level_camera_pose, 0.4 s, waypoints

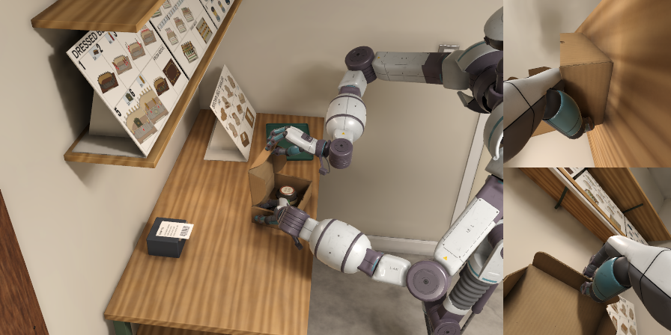R 67 1059 1654, -77 55 33, -51 -83 21, 0, tips 21 48 153, 31 66 154, 5 66 154. L 27 1269 1529, -75 52 40, -45 4 -89, 3, tips 21 -42 153, 29 -65 154, 6 -66 155. Base. Camera 2149, 0 57 82, 100 0 0
R517765664423555533449417521000t500500500i500500500m500500500 L507817632425552540455504411003t500500500i500500500m500500500 B500500500

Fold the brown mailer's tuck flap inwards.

R517765664424556533448417521000t502523491i499485493m501488494 L507819632424550541455504411000t503471489i499517492m501511495
